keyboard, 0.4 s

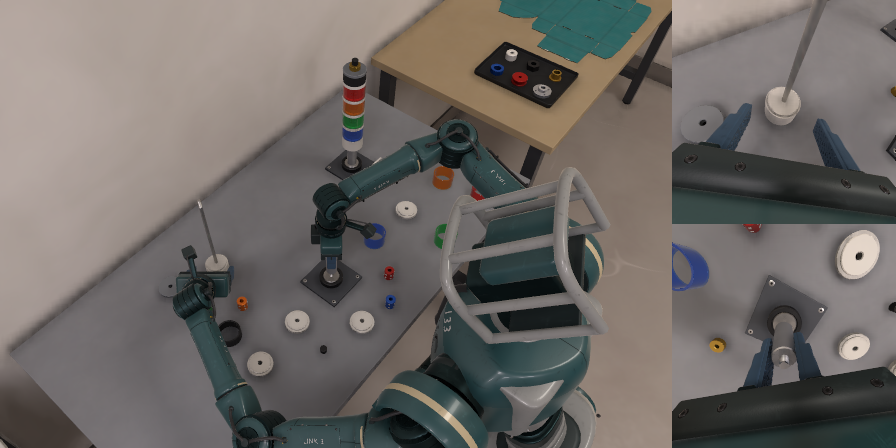R -9 1142 779, 0 100 0, 1 0 -100, 25. L -291 1166 757, -1 64 77, 100 0 1, 78. Base. Camera 1239, 0 79 61, 100 0 0

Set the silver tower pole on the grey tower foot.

R> a1 f18 e2 x9
